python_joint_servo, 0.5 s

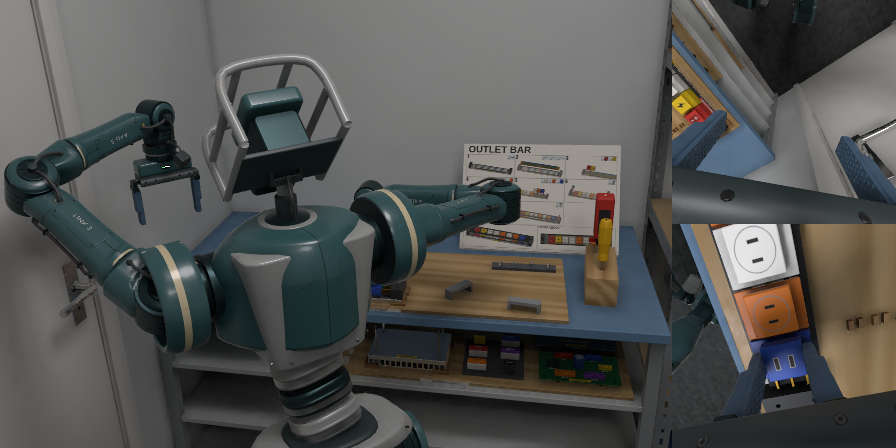R joints 53 84 -57 129 -95 89 -3, 326 -344 64, 0 0 -100, 73 -68 0, 37. L joints 128 30 -97 96 -56 99 -114, 404 104 315, 0 0 -100, 0 100 0, 110. Torso joints 383. Base. Camera -1005 458 836, 82 -44 -38, -49 -87 -6
right.servo_j([0.928, 1.474, -0.998, 2.249, -1.661, 1.553, -0.059])
right.gripper.move(0.037)
left.servo_j([2.236, 0.525, -1.699, 1.676, -0.977, 1.720, -1.982])
left.gripper.move(0.110)
torso.move(0.383)
base.move(0.000, 0.000, 0.000)

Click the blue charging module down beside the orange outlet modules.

right.gripper.move(0.050)
